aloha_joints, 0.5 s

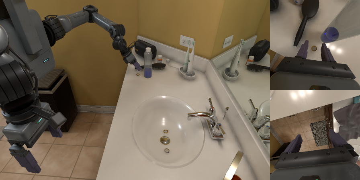R joints -8 130 19 130 -67 34 -35, 356 -352 1141, 1 0 -100, 3 -100 0, 94. L joints 109 82 -121 124 -62 -35 -30, 457 448 971, 51 24 -83, 43 -90 0, 44. Torso joints 428. Base. Camera 646 -572 1515, -17 80 -58, 98 19 -3
[1.906, 1.437, -2.120, 2.170, -1.085, -0.619, -0.518, 0.47, -0.142, 2.266, 0.327, 2.268, -1.162, 0.586, -0.611, 1.00, 0.428, 0.000, 0.000, 0.000]

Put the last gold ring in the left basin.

[1.800, 1.431, -2.163, 2.116, -0.902, -0.671, -0.620, 0.47, -0.142, 2.267, 0.327, 2.268, -1.162, 0.586, -0.611, 1.00, 0.428, 0.000, 0.000, 0.000]
